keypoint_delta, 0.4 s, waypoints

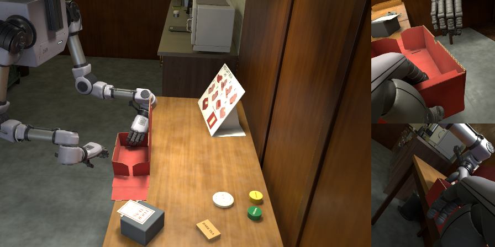R -356 933 1307, 16 91 37, 36 -41 84, 44, tips 15 17 124, 23 76 126, 5 76 125, -13 76 122, -34 77 109. L -234 948 1506, -40 91 -8, -2 7 100, 2, tips 18 -41 122, 21 -58 125, 5 -58 124, -12 -58 120, -31 -61 109. Base. Camera 1763, 2 49 87, 100 -5 0

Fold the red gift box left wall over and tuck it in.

R499500499498501495501498503t500500500i500500500m500500500r500500500l500500500 L495515502498499488501500498t499489497i499508497m500503499r500500501l500499500 B501501500
